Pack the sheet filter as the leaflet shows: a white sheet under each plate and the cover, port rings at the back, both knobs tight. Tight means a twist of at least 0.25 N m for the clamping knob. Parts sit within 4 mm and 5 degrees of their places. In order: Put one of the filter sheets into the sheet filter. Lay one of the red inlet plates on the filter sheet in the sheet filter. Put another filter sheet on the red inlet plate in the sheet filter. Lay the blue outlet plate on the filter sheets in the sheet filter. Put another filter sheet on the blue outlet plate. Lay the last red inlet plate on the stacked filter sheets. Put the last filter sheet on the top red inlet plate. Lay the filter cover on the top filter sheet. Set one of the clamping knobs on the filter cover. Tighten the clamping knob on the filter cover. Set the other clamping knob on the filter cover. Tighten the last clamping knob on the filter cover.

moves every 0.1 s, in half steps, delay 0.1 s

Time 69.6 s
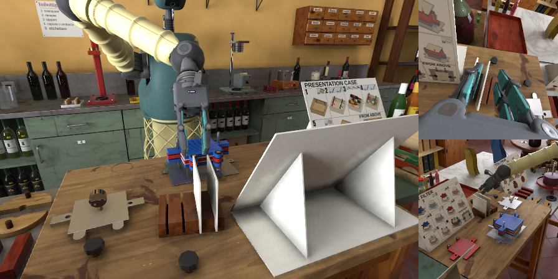C521 R493546370510575434401500485033e392461470

R505534487
R505536487
R504528488
R502520492
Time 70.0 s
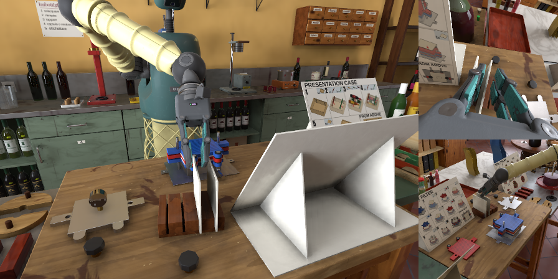C521 R494553367510575435401500485023e395465468

R500512496
hold
hold
R502498501500500500478
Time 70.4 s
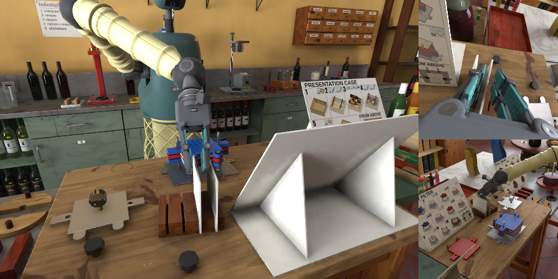C521 R494555366510575434401500485022e395467467

hold
hold
hold
hold
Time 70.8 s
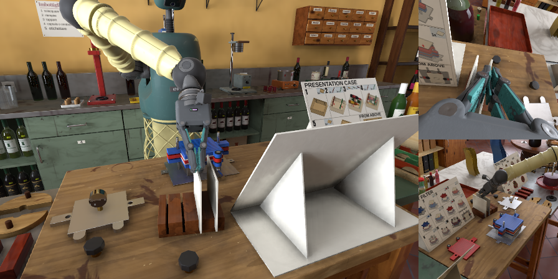C521 R494555366510575435401500485003e396467467

hold
R500476500
R499452502
R497424514
R497410528
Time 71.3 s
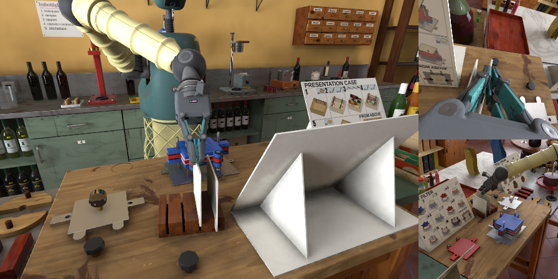C521 R493548366510575435401500485003e395465468

R494400542499500502500
R488406553498498504500
R477412560493492505500
R464422560486486509500
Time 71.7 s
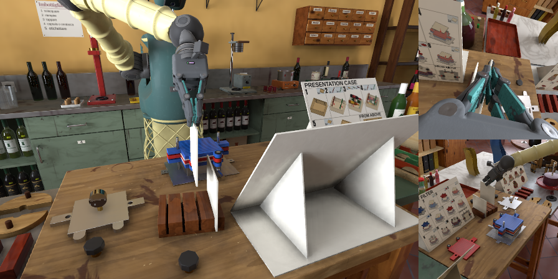C521 R492528376510574433401498483003e389453474

R454440557480480512500
R450458553476478515500
R450472548476476515500
R450476544476476516500
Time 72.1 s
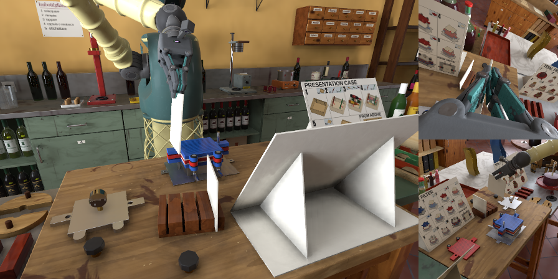C521 R482516388515563424406486470003e375441484

R451478542476476516500
R451478542476476515500
R453480543476476515500
R453482543476476515500
